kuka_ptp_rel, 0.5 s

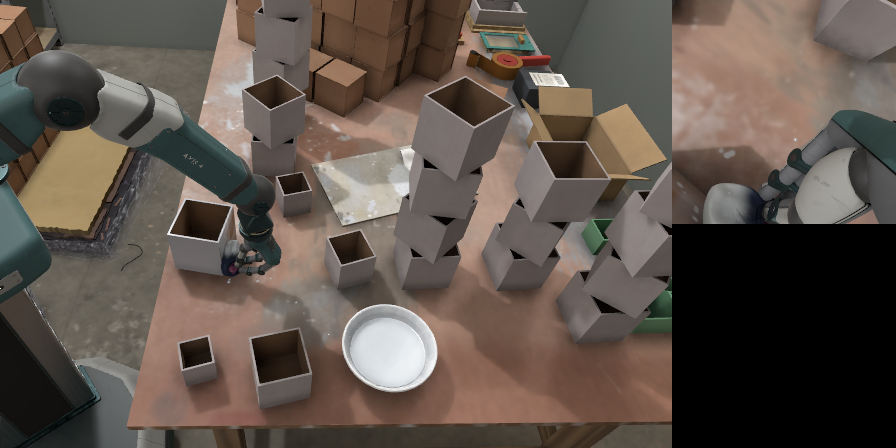R joints -73 61 82 37 30, 190 517 826, -44 -42 -79, 58 54 -61, 0, tips 11 35 124, 23 45 124, 5 49 126. Torso joints 711. Base. Camera 775 180 1709, -46 48 -74, 65 75 8

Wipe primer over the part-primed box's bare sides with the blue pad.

PTP_REL {A1 -2.73, A2 4.70, A3 -8.20, A4 3.49, A5 2.73}
